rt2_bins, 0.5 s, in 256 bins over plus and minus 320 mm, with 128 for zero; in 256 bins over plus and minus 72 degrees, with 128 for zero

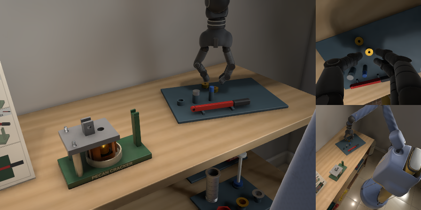R 720 -167 70, -1 0 -100, -60 -80 1, 32, tips 0 -28 176, 15 27 178, -15 26 178. Camera -75 464 481, 79 -40 -46, -47 -88 -4

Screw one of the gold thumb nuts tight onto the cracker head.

0 128 129 118 128 128 130 202 128 128 128 128 128 128 128 128 128
